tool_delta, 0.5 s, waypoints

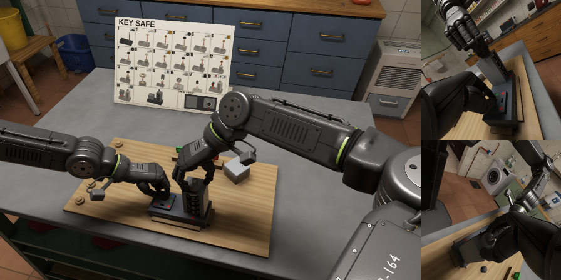R -34 497 390, 1 100 1, -99 1 -17, 31, tips 12 17 104, 20 61 105, 5 61 105, -8 34 55, -18 33 49. L -119 579 411, 30 95 -9, -93 27 -26, 0, tips 12 -40 101, 14 -47 105, 5 -37 58, -8 -34 51, -18 -34 46. Base. Camera 638, 0 69 73, 100 1 0

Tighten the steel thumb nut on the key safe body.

R499502499498501455499t500500500m500500500l500500500 L498502505499500500500t501501501i501506498m500500500r500499499l500500500 B500500500
